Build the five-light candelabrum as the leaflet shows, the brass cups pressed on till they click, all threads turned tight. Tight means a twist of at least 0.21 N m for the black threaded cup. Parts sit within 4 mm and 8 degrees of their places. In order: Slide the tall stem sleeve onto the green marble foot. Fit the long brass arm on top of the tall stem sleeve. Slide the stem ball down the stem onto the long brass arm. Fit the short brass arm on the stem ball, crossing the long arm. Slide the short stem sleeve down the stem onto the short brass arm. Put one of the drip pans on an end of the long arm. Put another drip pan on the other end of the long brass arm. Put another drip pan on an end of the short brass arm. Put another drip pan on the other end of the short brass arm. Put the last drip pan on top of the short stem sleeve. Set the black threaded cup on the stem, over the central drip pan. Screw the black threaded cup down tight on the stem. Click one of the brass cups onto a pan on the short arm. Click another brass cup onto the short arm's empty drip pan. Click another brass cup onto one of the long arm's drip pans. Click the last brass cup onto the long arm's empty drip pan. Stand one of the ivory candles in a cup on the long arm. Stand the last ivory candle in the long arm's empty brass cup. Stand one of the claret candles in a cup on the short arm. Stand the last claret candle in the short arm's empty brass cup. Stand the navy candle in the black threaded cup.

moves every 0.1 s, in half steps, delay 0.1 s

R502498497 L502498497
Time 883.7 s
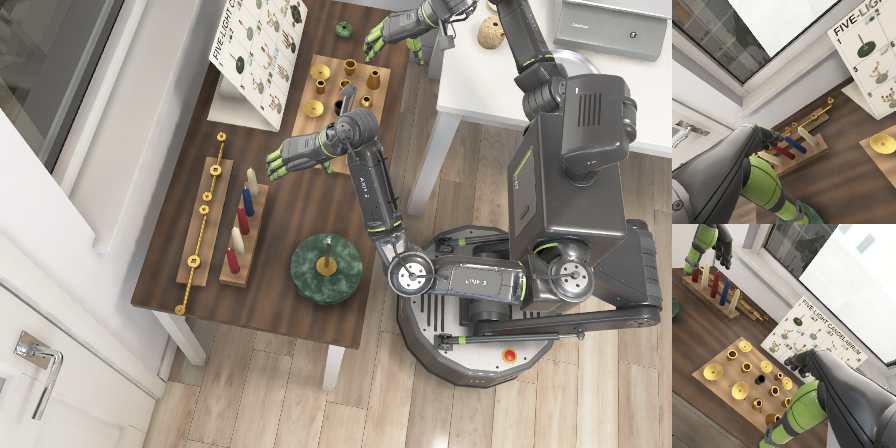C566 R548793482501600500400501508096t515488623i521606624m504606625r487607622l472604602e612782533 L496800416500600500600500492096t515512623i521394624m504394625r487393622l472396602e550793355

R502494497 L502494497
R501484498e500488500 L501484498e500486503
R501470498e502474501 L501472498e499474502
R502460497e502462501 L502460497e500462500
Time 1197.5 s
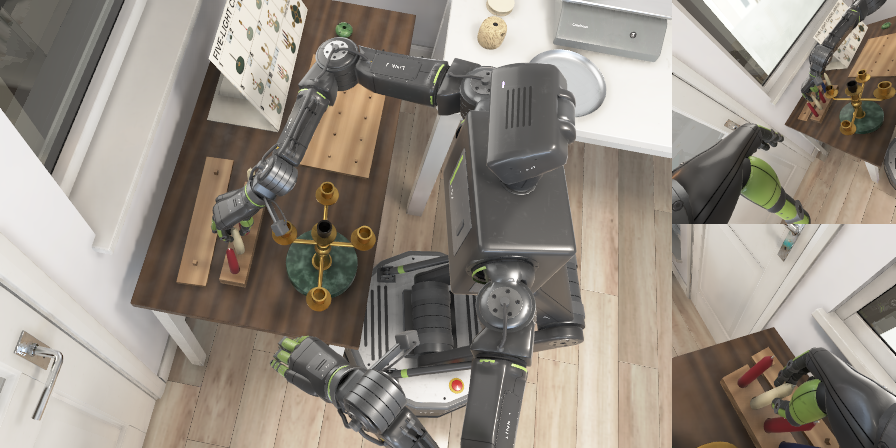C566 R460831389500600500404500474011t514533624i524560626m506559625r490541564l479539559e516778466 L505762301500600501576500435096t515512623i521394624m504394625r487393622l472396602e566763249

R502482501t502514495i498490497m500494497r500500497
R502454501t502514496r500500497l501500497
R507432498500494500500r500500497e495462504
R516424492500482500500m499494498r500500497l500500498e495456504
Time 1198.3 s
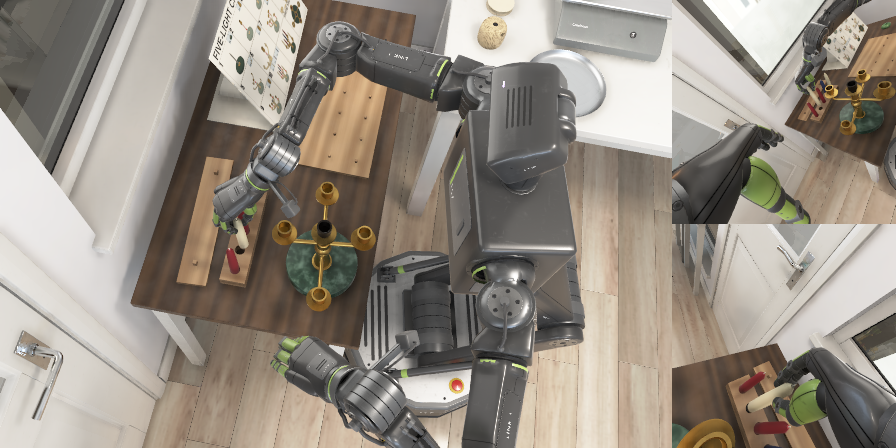C566 R464810386500600500411500455010t514534624i524559626m506558625r490540558l479539553e515767469 L505762301500600501576500435096t515512623i521394624m504394625r487393622l472396602e567762249

R528426479500462500500m500495498r499501499l500501499e495466496
R530428480501460498500
R532430477500460500500
R537440473500462500500t504514496r500501499l500501499
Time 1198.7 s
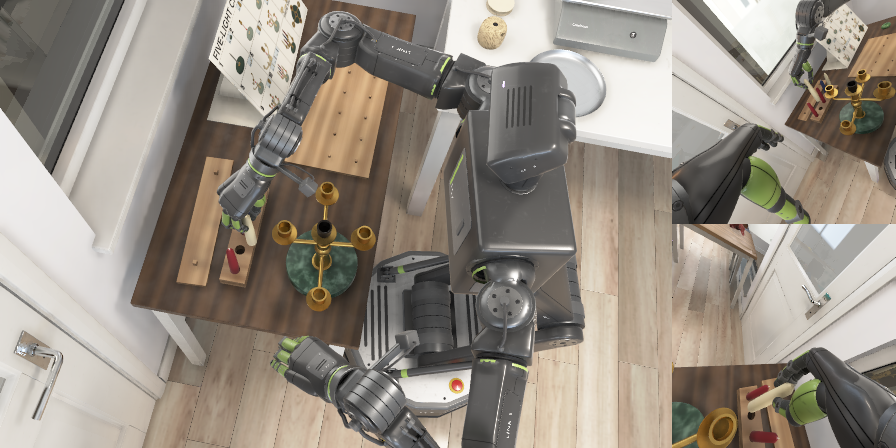C566 R471792380500600500430500428010t514534624i524559626m506559625r490542557l479540552e514758468 L505762301500600501576500435096t515512623i521394624m504394625r487393622l472396602e567762249

R544456468500462500500
R550470462500462500500
R558484455500462500500
R562492453500462500500
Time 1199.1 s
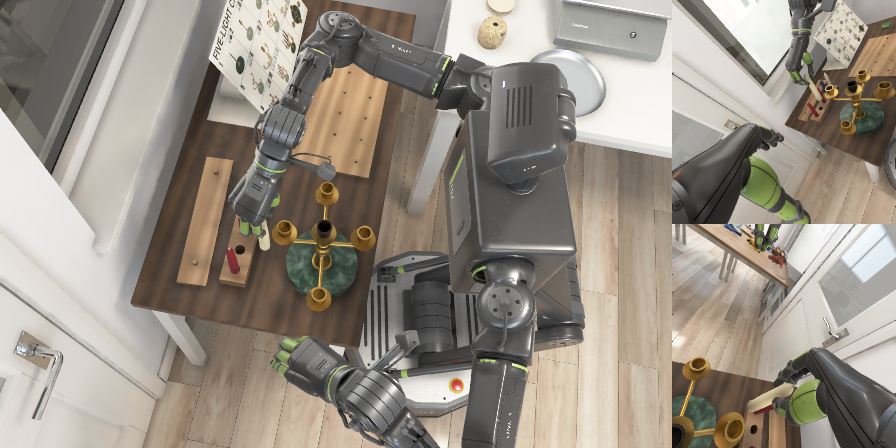C566 R481784372499600500454500411010t515534624i524559626m506558625r490542556l478541551e513756463 L505762301500600501576500435096t515512623i521394624m504394625r487393622l472396602e567762249

R564496450498462499500
R564498450500462497500
R564498450500460500500e488502456
R564498450500460500500e489498454 Le498500499
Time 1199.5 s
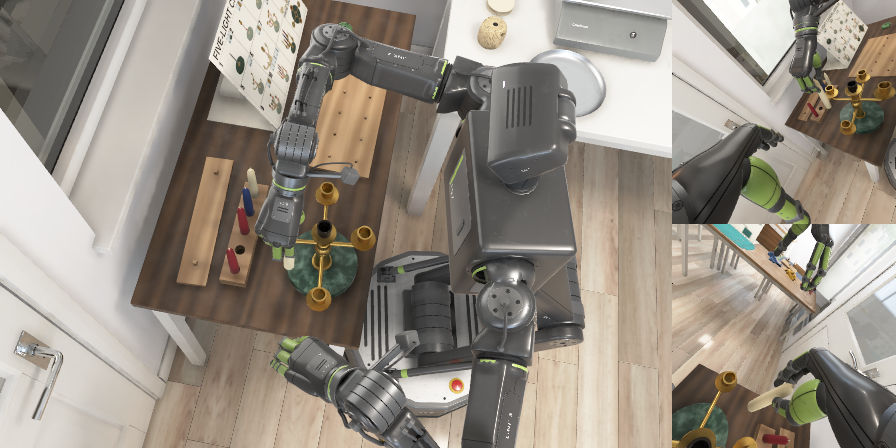C566 R494783361500600500482500402010t515534624i524559626m506558625r490542556l478541551e510757454 L505762301500600501576500435096t515512623i521394624m504394625r487393622l472396602e567762249

R559502457500464500500
R548508466500470500500
R532508477500480500500
R516504492498490499500
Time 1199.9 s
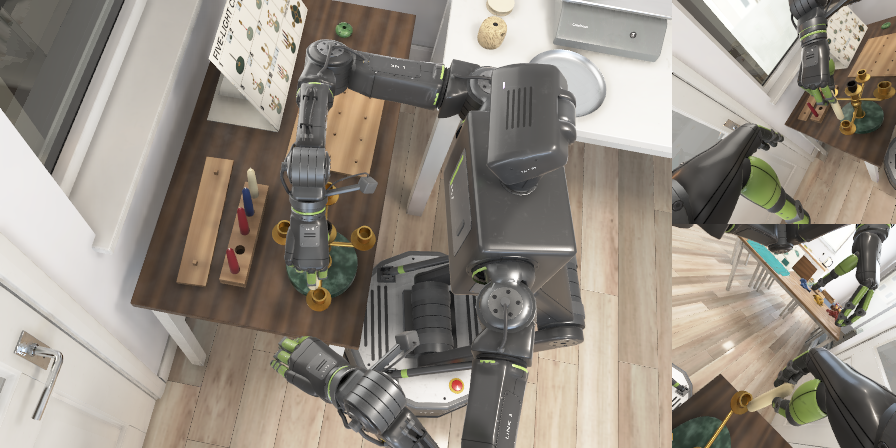C566 R506784351499600500507500400010t515534624i524559626m506558625r490542556l478541551e508758446 L505762301500600501576500435096t515512623i521394624m504394625r487393622l472396602e566762249

R504500501498498499500
hold
hold
hold
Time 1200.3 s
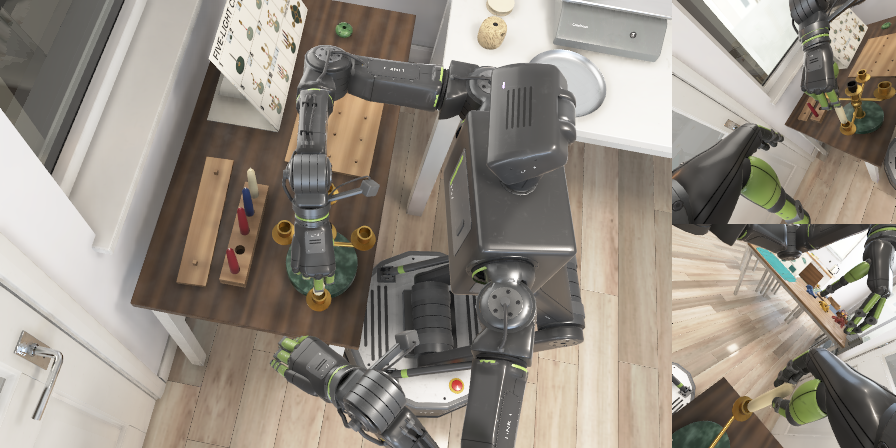C566 R507785350500600500509500400010t515534624i524559626m506558625r490542556l478541551e508759446 L505762301500600501576500434096t515512623i521394624m504394625r487393622l472396602e566762249

hold
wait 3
R501508506497500498500
R498520509494500495500
R500520507495500496500
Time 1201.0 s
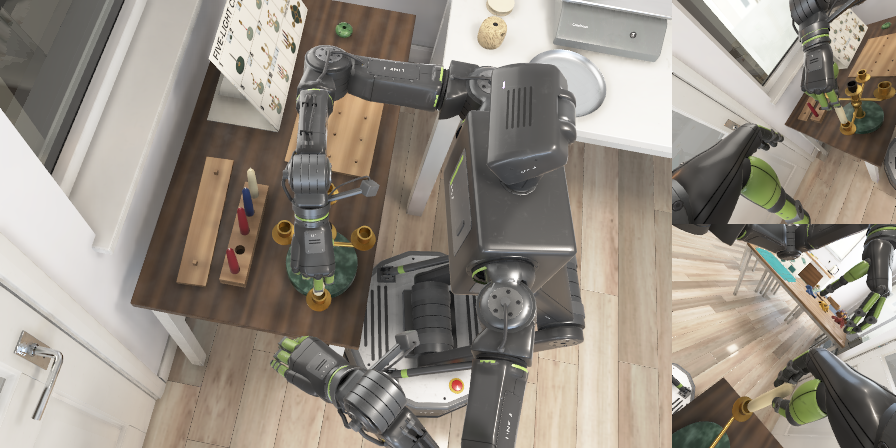C566 R507786351501600499509499400010t515534624i524559626m506558625r490542556l478541551e508760447 L505762301500600501576500435096t515512623i521394624m504394625r487393622l472396602e566762249

R502512504
R503512502i498490496m500496498r500501500l500501500
R502516501
R502522501
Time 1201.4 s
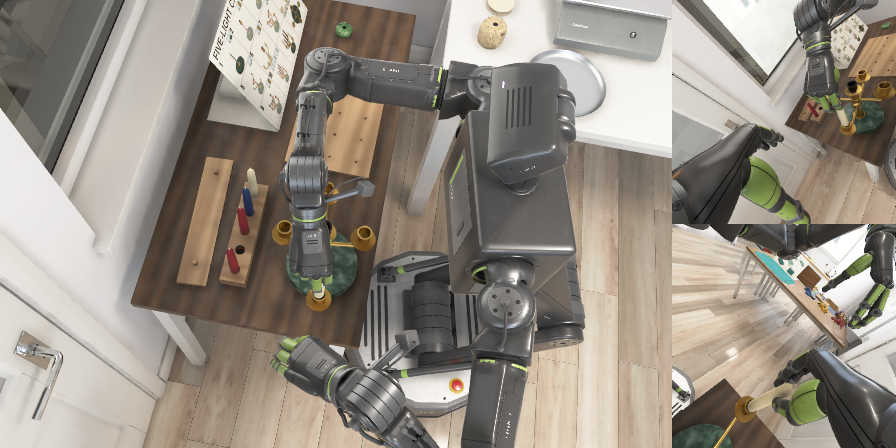C566 R506791351502600497509497400010t515534624i524559626m506558625r490543556l478542551e509764449 L505762301500600501576500435096t515512623i521394624m504394625r487393622l472396602e566762249

R503524502
R502520504
R500514503
hold
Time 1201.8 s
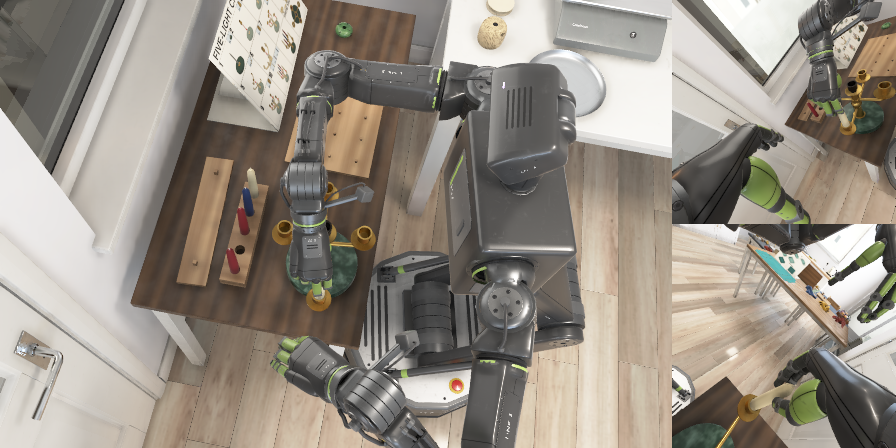C566 R506795351502600497509497400010t515534624i524559626m506558625r490543556l478542551e509767449 L505762301500600501576500435096t515512623i521394624m504394625r487393622l472396602e566762249

hold
Rt503511497i499492498m500497499
Rt501504499i500497499m500499500
R503498502t500499500i500501500m500501500
R503492502t500497500i499503500m500503500
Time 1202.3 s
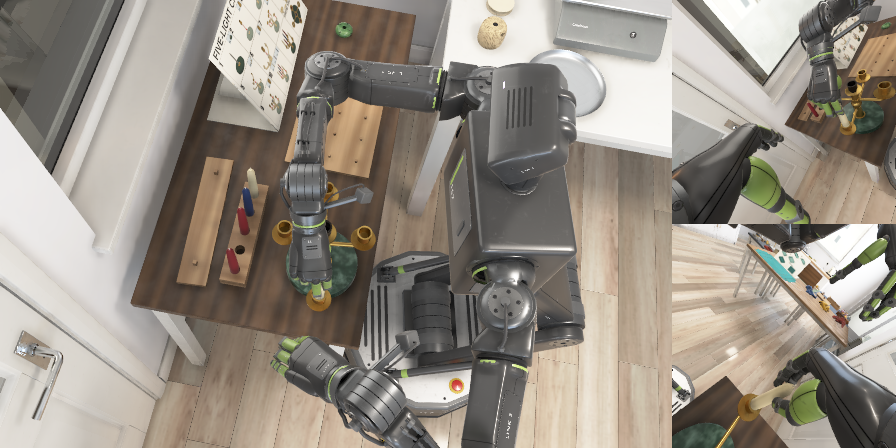C566 R506796351502600497509497400011t515533625i525560626m506559625r490543556l478542551e509767449 L505762301500600501576500435096t515512623i521394624m504394625r487393622l472396602e566762249

R503468502t500495500i500505500m500505500
R500442503t500488499i500513499m500513500r500498503l501498502
R492422504500504500500t500490500i500510500m500511500r500497504l500499503
R482418511500512500500t500494500m500507500r500499505l500499504e499448494
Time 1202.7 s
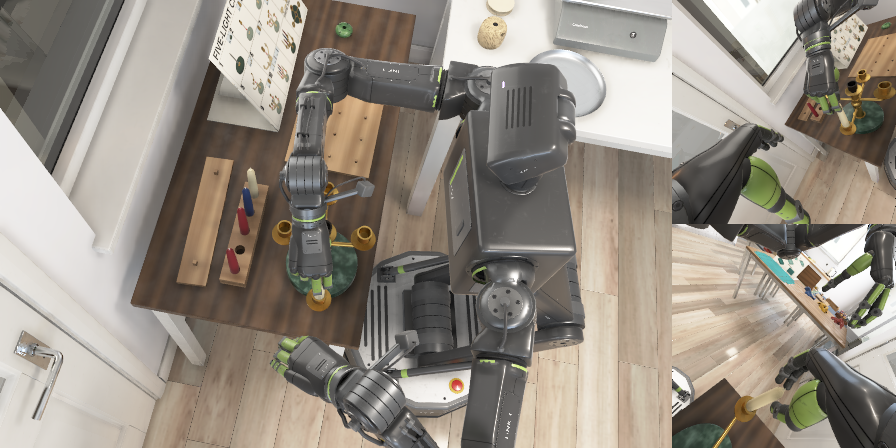C566 R506788351502600497509497400029t515524624i524569625m506568625r490542558l478541552e509764448 L505762301500600501576500435096t515512623i521394624m504394625r487393622l472396602e566762249

R464456536500522500500r500499503l500499503e505466526
R451500560500532500500l501498504
R447528575500536500500r500500502
R448534581500538500500r500500502l501499503
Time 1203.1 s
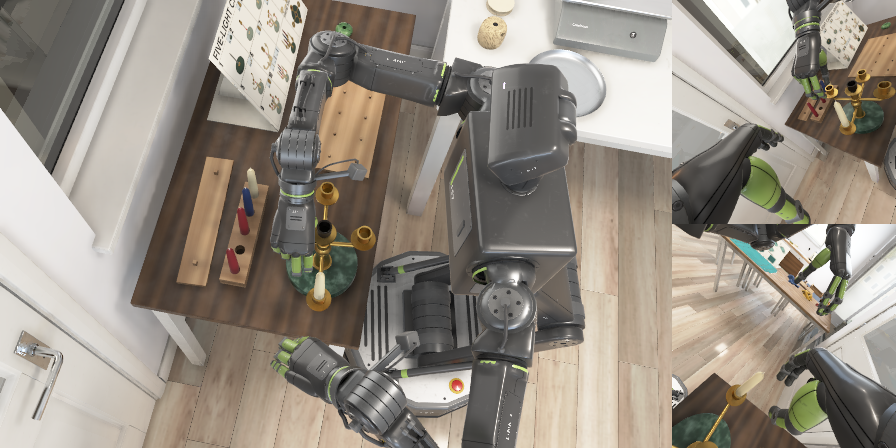C566 R495782362502600497486497401036t514521624i524573626m506572625r490540562l478539557e511758458 L505762301500600501576500435096t515512623i521394624m504394625r487393622l472396602e566762249

R449536579502538501500r500500502
R447536578502538501500r500500502
R447536578503536500500r500500502l500501501
R450536578503536500500r500500502
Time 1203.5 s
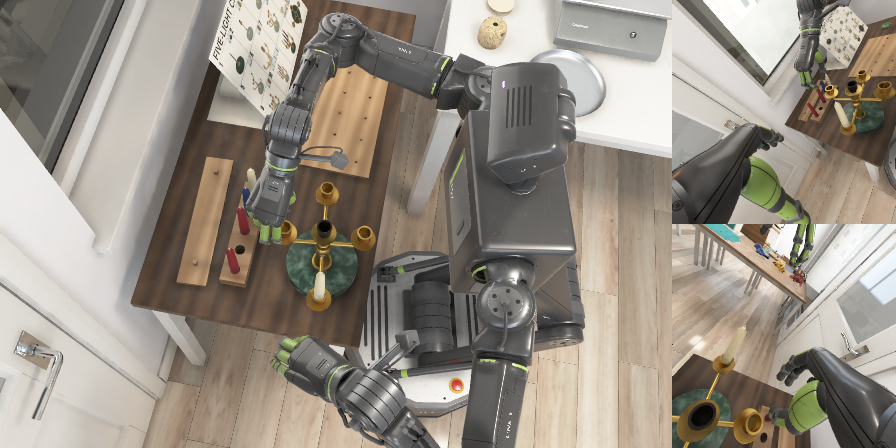C566 R483791379501600498459498409036t514521624i524573626m506572625r490540565l479539559e516763472 L505762301500600501576500435096t515512623i521394624m504394625r487393622l472396602e567762249

R449534579502538501500e527506547
R451536580502538501500
R457536582502536501500
R466538584500536500500
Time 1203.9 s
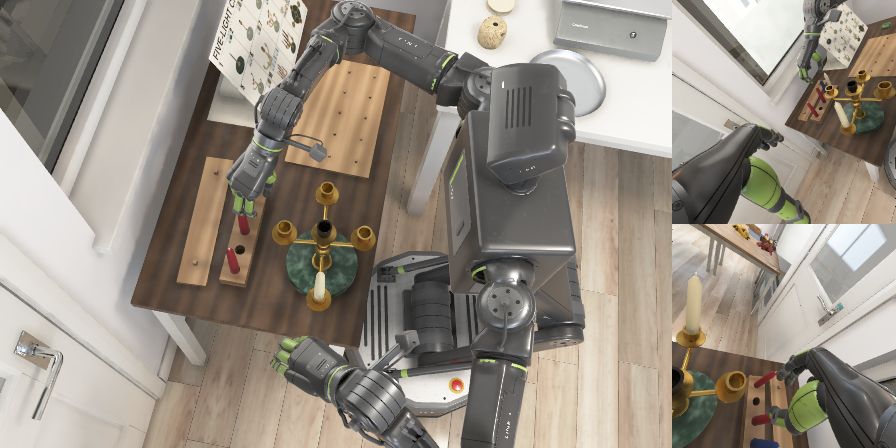C566 R473798394501600499437499422036t514521624i524573626m506572625r490540566l479539560e521764480 L505762301500600501576500435096t515512623i521394624m504394625r487393622l472396602e566763249

R478538588502536501500
R485540591502538501500
R491540593502538501500
R493540587502534501500
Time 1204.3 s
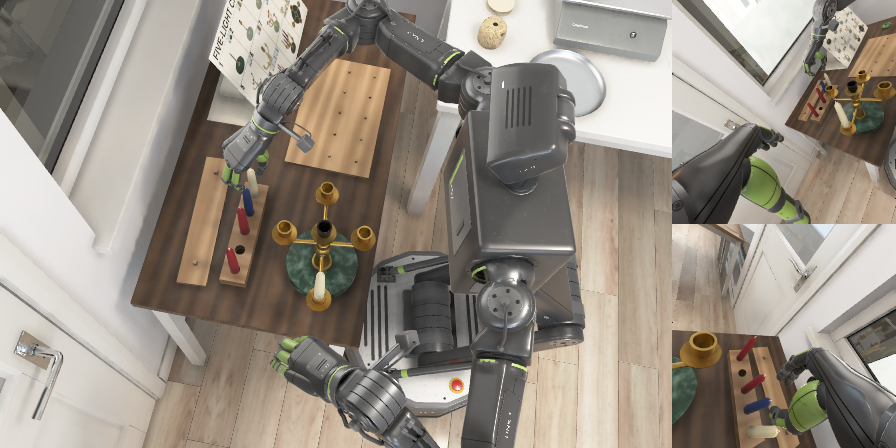C566 R468808416500600499416500446036t514521624i524573626m506572625r490540566l479539560e532769492 L505762301500600501576500435096t515512623i521394624m504394625r487393622l472396602e566763249

R495540564502524501500e531510525
R497536538500516500500e518508513
R500520517e508502506
R502508504
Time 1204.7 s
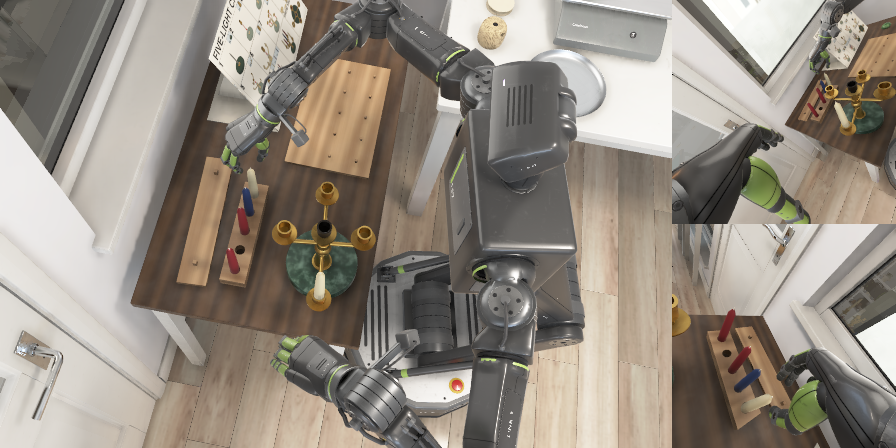C566 R467816426500600499410500457036t514521624i524573626m506572625r490540566l479539560e537771496 L505762302500600500576500435096t515512623i521394624m504394625r487393622l472396602e567762249

hold
hold
R503514500
R503534500
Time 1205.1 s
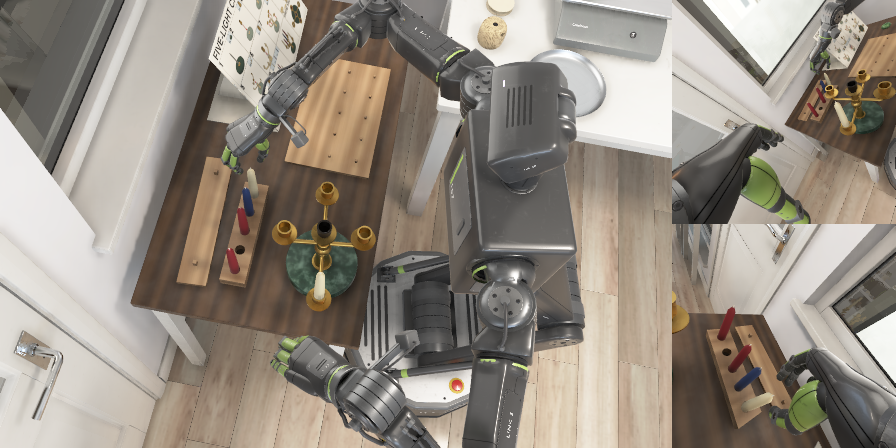C566 R467817426500600500410500457036t514521624i524573626m506572625r490540566l479539560e537771496 L505762301500600501576500435096t515512623i521394624m504394625r487393622l472396602e567762249

R503546502
R502546501
R502544501
R503538500
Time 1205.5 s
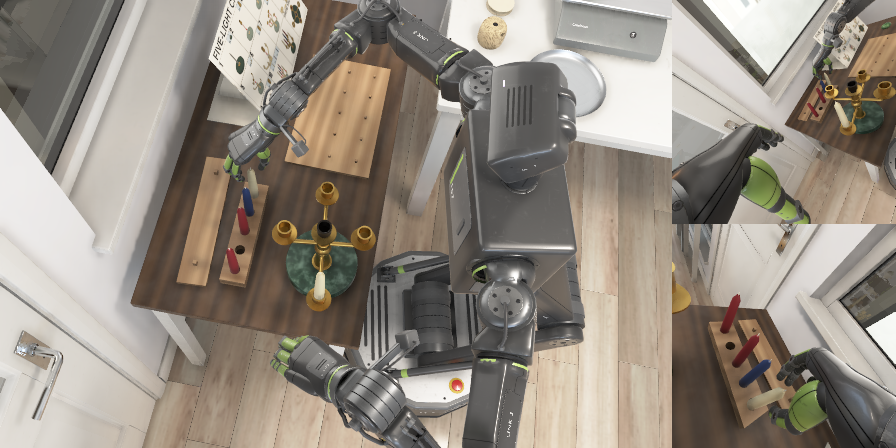C566 R467826426500600500410500457036t514521624i524573626m506572625r490540566l479539560e538775496 L505762301500600501576500435096t515512623i521394624m504394625r487393622l472396602e567762249

R503520500
R502504501
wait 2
Rt501512500i500487500m500489500
hold
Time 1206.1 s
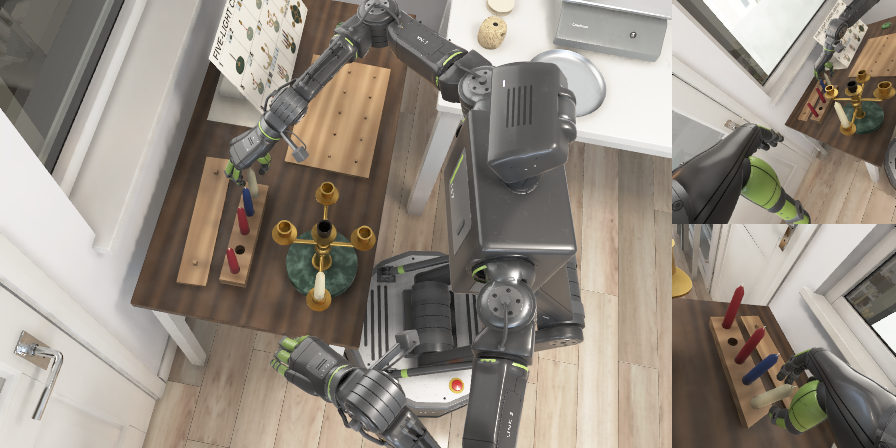C566 R467831426500600500410500457036t514521624i524573626m506572625r490540566l479539560e538777496 L505762301500600501576500435096t515512623i521394624m504394625r487393622l472396602e567762249

Rt500512500m500488500
Rt500504500i499494499m500495500
Rt500500499i499497499m500500499
Rt501505498i499495499m500499499r500500499l500500499
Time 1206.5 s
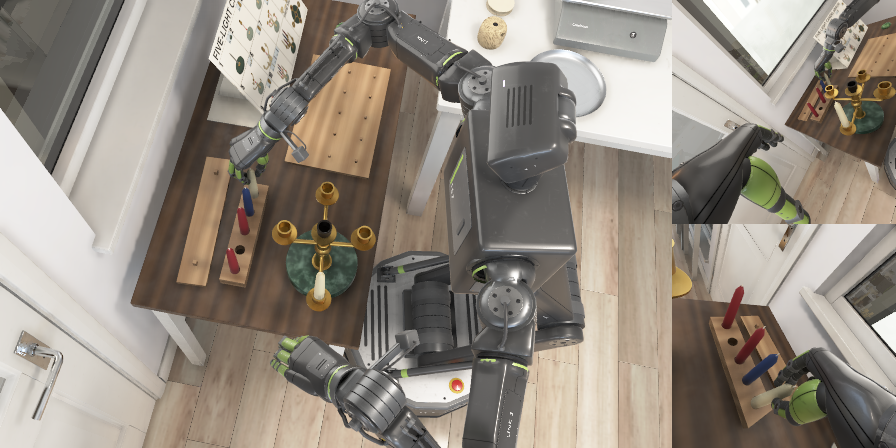C566 R467830426500600500410500457013t515532625i524560626m506560626r490540566l479539560e538777496 L505762301500600501576500435096t515512623i521394624m504394625r487393622l472396602e567762249

Rt501512496i499494498m500496498r500500497l500500497
Rt501510497i499495498m500497499l501500497
R502482501t501507498r500500497
R502456501t501508498r500500497l501501498
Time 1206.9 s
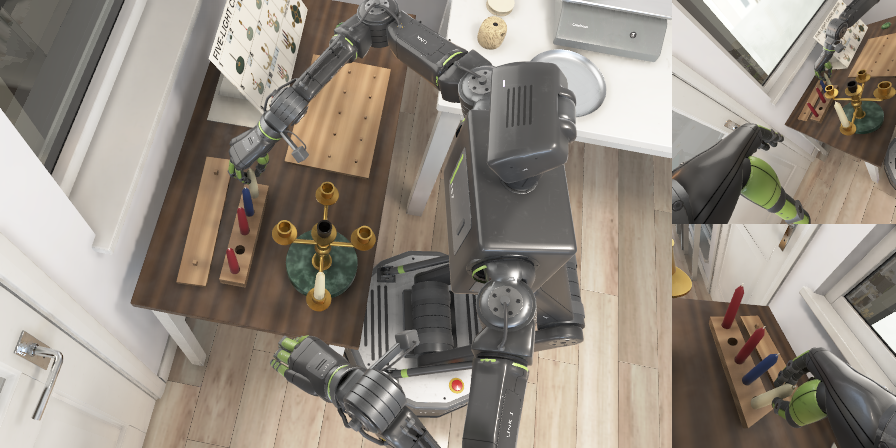C566 R467831426500600500410500457011t515533624i524559626m506559625r490540563l479539557e538777496 L505762301500600501576500435096t515512623i521394624m504394625r487393622l472396602e567762249

R506436499500494500500l500500498
R514428498500484500500r500500497l500500498
R524430495500474500500l500500498
R536436492500466500500m500497499r500501497l500501498
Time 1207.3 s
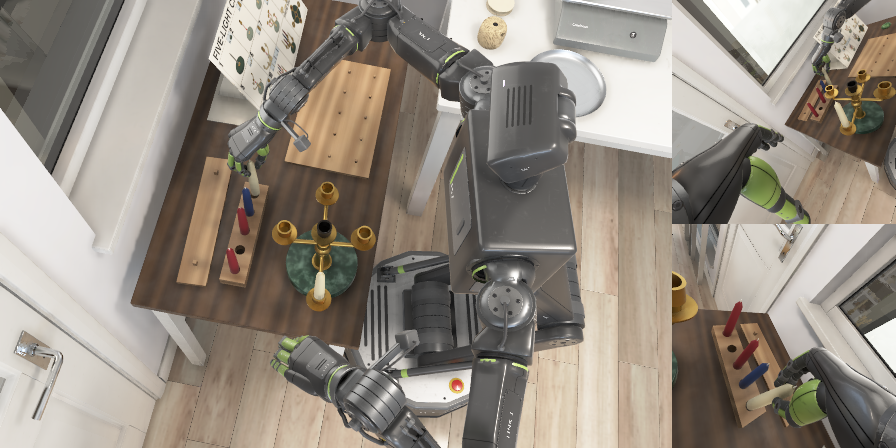C566 R469817425500600500413500450011t515533624i524559625m506560625r490540560l479540555e539771498 L505762301500600501576500435096t515512623i521394624m504394625r487393622l472396602e567762249

R544442488500462500500e512470514
R547444490500462500500t501509497i499494498l500501498
R548444488500462500500t501510497m499496498r499501498
R547446487501462498500t502512497i499493498m499495498
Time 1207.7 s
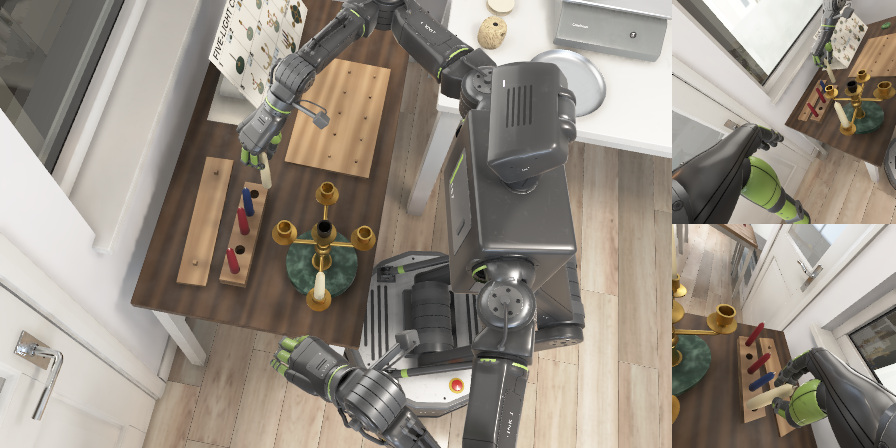C566 R477806423499600500428499430011t515533624i524559625m506559625r491541558l479541553e541767500 L505762302500600501576500435096t515512623i521394624m504394625r487393622l472396602e567762249

R546446489501462498500i499492498r499501499l500501499
R546444489500462500500t502512496m500495498r500502499
R547444487500462500500t501513496i498491497
R547444487500462500500
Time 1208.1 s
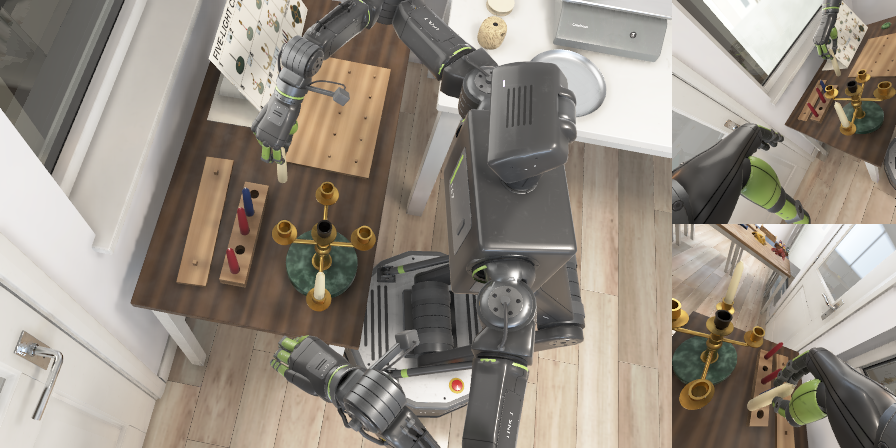C566 R488792420499600500454500411010t515534624i525559626m506558624r490543556l478542551e541762500 L505762301500600501576500435096t515512623i521394624m504394625r487393622l472396602e567762249

R548450488500464500500
R551460488500464497500
R553474485500462497500
R557492483500462500500
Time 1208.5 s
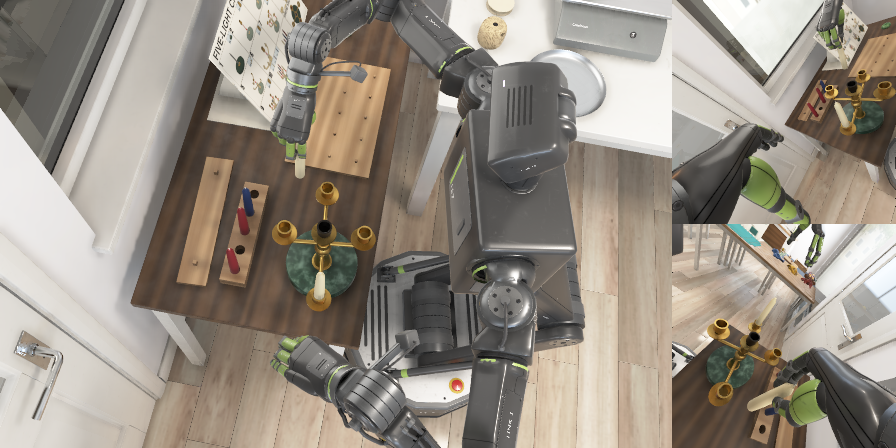C566 R497784417500600500478500403010t515534624i524559626m506558624r490543556l478542551e540760500 L505762301500600501576500435096t515512623i521394624m504394625r487393622l472396602e567762249

R559508484500464500500
R557514487500468500500e500504500
R542512491500478500500
R520504497500490500500
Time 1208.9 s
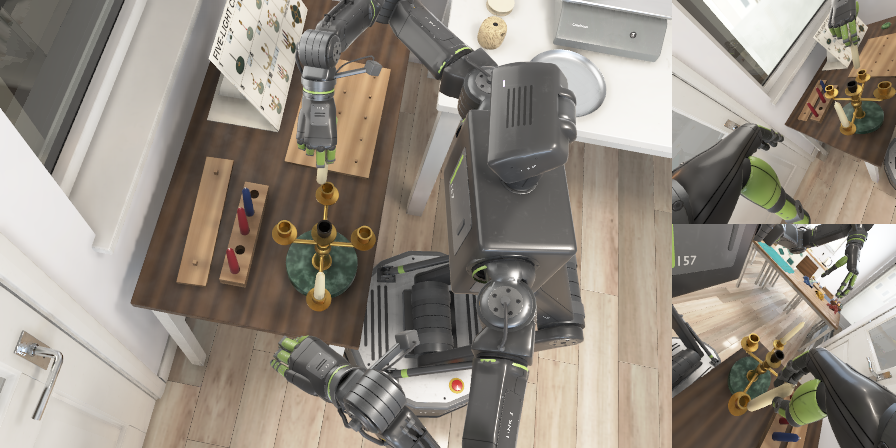C566 R510784413499600500507500400010t515534624i524559626m506558624r490543556l478542551e540761499 L505762301500600501576500435096t515512623i521394624m504394625r487393622l472396602e567762249

hold
R502500501500500497500
R502500501
R502498501
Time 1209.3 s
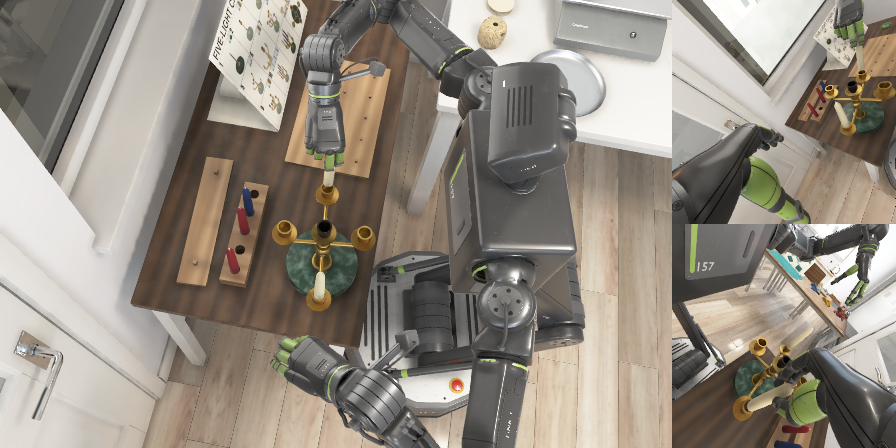C566 R511785413500600500510500400010t515534624i524559626m506558624r490543556l478542551e539762499 L505762301500600501576500435096t515512623i521394624m504394625r487393622l472396602e566762249

hold
hold
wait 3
R498510503497500500500
R496520505494500498500
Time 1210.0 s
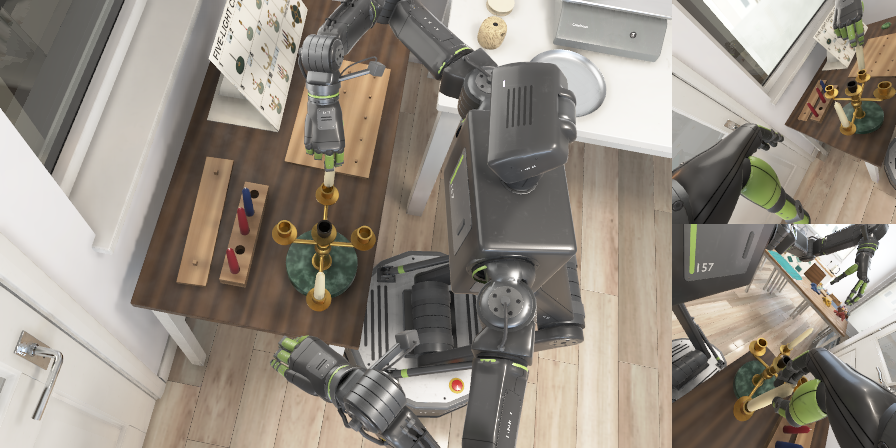C566 R511785413500600500510500400010t515534624i524559626m506558624r490543556l478542551e539762499 L505762301500600501576500435096t515512623i521394624m504394625r487393622l472396602e567762249

R499518504
R500512503
R502514501
R502518501
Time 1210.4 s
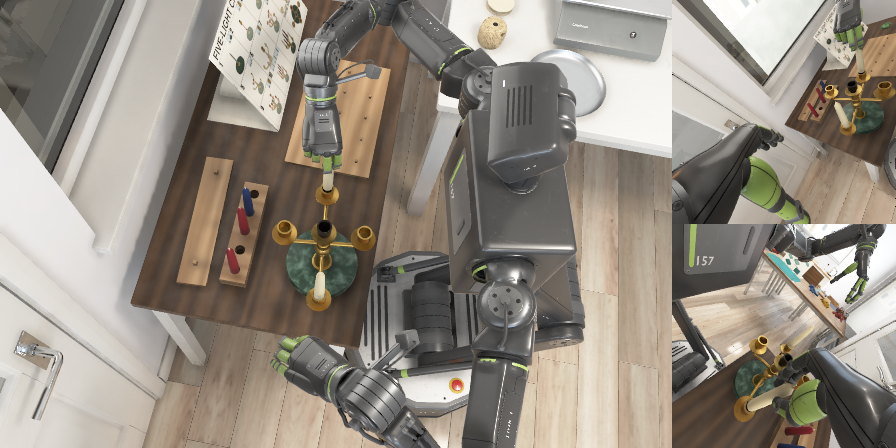C566 R510789413501600497509497400010t515534624i524559626m506558624r490543556l478542551e541765500 L505762302500600501576500435096t515512623i521394624m504394625r487393622l472396602e567762249

R503520502
R503522502
R502520501
R502514501
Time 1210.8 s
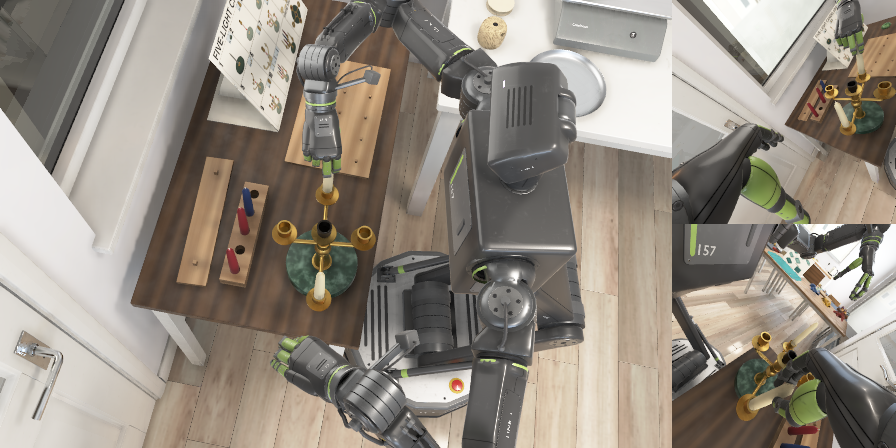C566 R511794413501600497509497400010t515534624i524559626m506558624r490543556l478542551e542767500 L505762301500600501576500435096t515512623i521394624m504394625r487393622l472396602e567762249

R502506501
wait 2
Rt501506498i499495498m500498499
Rt501500500i500499500m500499500
R502498501t500498500i500502500m500502500
R504492501t500496500i500504500m500505500
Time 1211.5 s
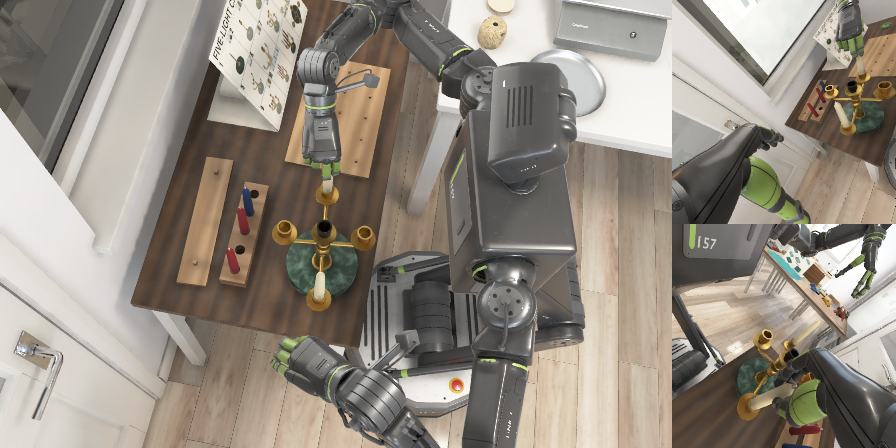C566 R510796413501600497509497400011t515533624i524559626m506559624r490543556l478542551e542767501 L505762301500600501576500435096t515512623i521394624m504394625r487393622l472396602e566762249

R504470501t500490500i500512499m500512500r500499502l500499501
R502444501t500489500i499513500m500513501r500496504l501498505
R495422496t500493500i499508500m500508501r500499505l500499503e479464487
R484420488500502500500r500499503l501499505
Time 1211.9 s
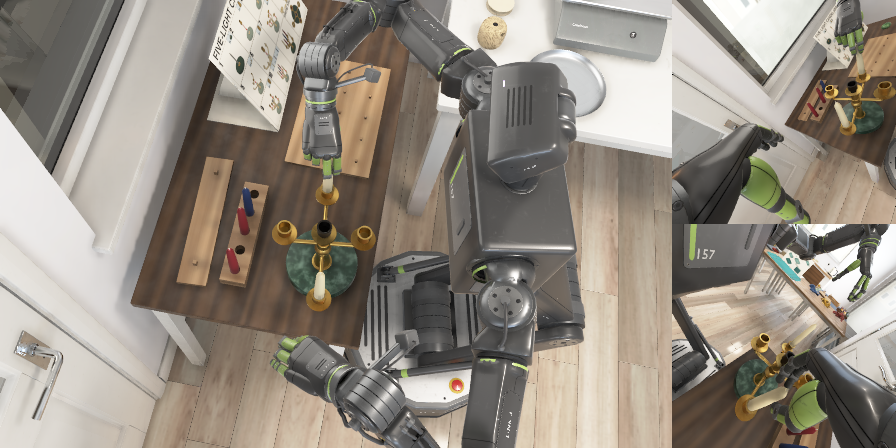C566 R510788413501600497509497400034t515523624i524572625m506571625r490541559l478540554e539763499 L505762302500600501576500435096t515512623i521394624m504394625r487393622l472396602e567762249

R460464470500506500500r500501504l501499504
R439518455500506500500
R428544449502506501500r500501503l500499502
R425548450502508501500r500500502
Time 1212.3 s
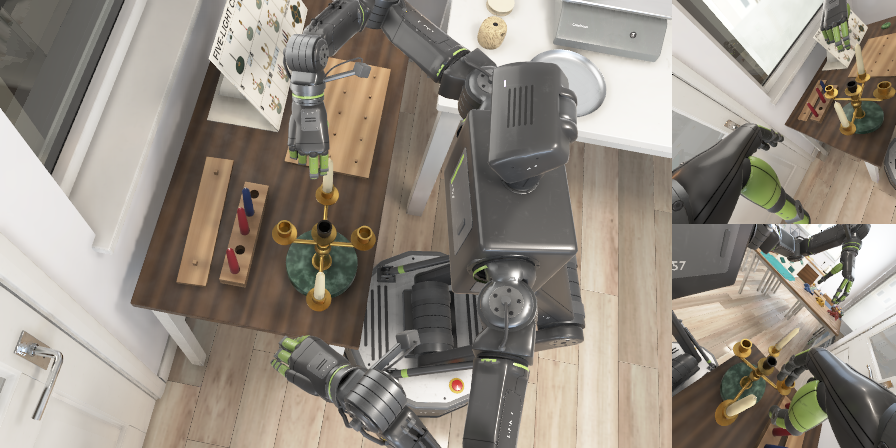C566 R500784406501600498506498400036t515521624i523573626m506572625r490541563l479539558e529762490 L505762301500600500576500435096t515512623i521394624m504394625r487393622l472396602e567762249

R426546448500508503500l500500501e456512448
R428546449500508503500r500499501e459512445
R428546449500508503500r500499501e461516442
R426548448500506503500e461518434
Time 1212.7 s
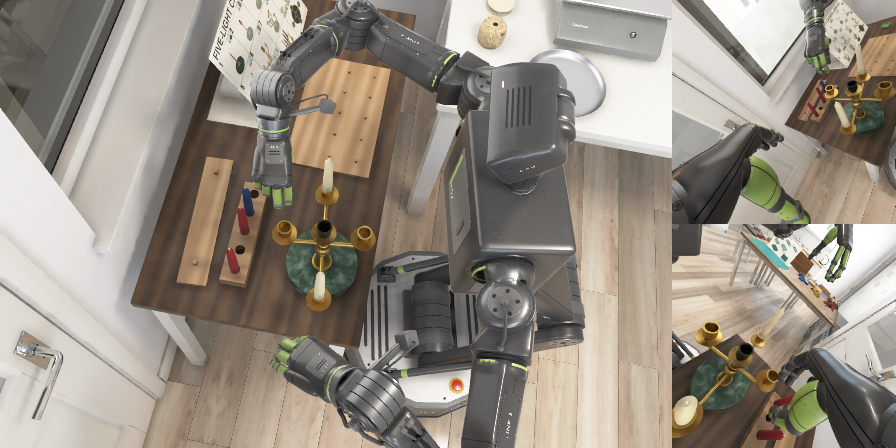C566 R483794394501600499500499400036t515521624i523573625m506572625r490541565l479539559e520765477 L505762301500600501576500435096t515512623i521394624m504394625r487393622l472396602e567762249

R427552451502506501500e465518432
R428554452502508501500e469520430
R431554452500508503500e472518427
R434554454500506503500
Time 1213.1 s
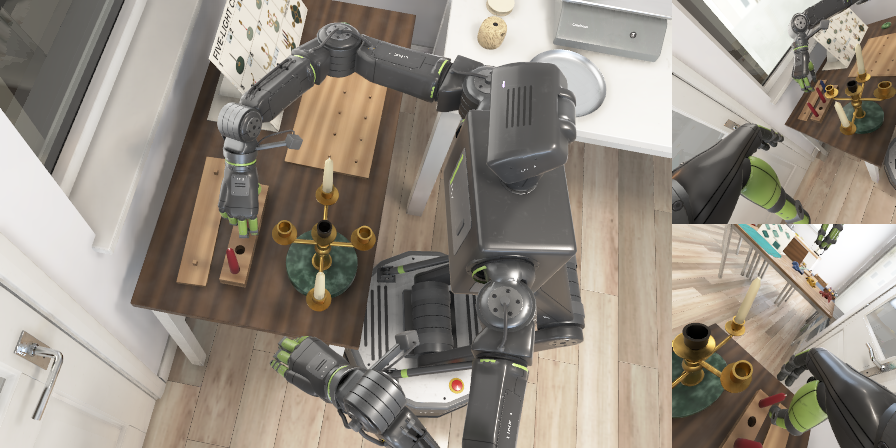C566 R467806383501600500495500400036t515521624i523573625m506572625r490540566l479539559e512769461 L505762301500600501576500435096t515512623i521394624m504394625r487393622l472396602e567762249

R454548468499504502500
R475542484499504502500
R490522497
R500506503
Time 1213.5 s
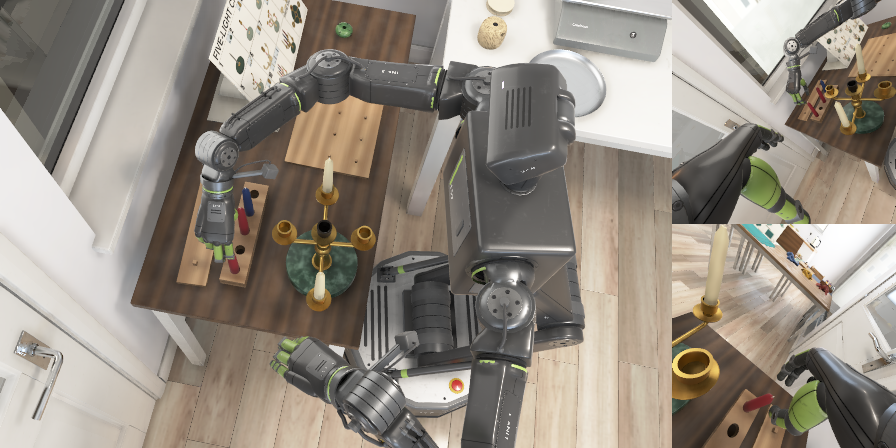C566 R458816376501600500492500400036t515521624i523573625m506572625r490540566l479539559e510772453 L505762301500600501576500435096t515512623i521394624m504394625r487393622l472396602e567762249

hold
hold
R502516501
R500534503
